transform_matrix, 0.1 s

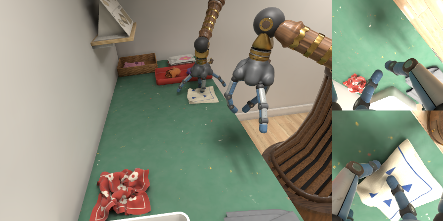R 636 -267 21, 1 -8 -100, -1 100 -8, 25, tips 0 -35 186, 140 0 161, 0 9 178, -140 0 160. L 599 293 218, 17 0 -98, -98 -2 -17, 15, tips 0 5 176, 139 0 161, 0 -29 179, -140 0 160. Base. Camera 869 934 644, 0 -85 -52, -99 7 -10
right matrix: -1.000 -0.013 0.008 0.636 -0.014 0.996 -0.085 -0.267 -0.007 -0.085 -0.996 0.021; gripper: 0.025; thumb: 0.000 -0.035 0.186; index: 0.140 0.000 0.161; middle: 0.000 0.009 0.178; ring: -0.140 0.000 0.160
left matrix: 0.018 -0.985 0.174 0.599 -1.000 -0.019 0.000 0.293 0.003 -0.174 -0.985 0.218; gripper: 0.015; thumb: 0.000 0.005 0.176; index: 0.139 0.000 0.161; middle: 0.000 -0.029 0.179; ring: -0.140 0.000 0.160
base: 0.000 0.000 0.000

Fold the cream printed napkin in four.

right matrix: -1.000 -0.015 0.008 0.636 -0.016 0.997 -0.079 -0.266 -0.006 -0.079 -0.997 0.018; gripper: 0.013; thumb: 0.000 -0.021 0.184; index: 0.139 0.000 0.161; middle: 0.000 0.010 0.178
left matrix: 0.019 -0.985 0.174 0.599 -1.000 -0.019 -0.001 0.294 0.004 -0.174 -0.985 0.218; index: 0.140 0.000 0.160
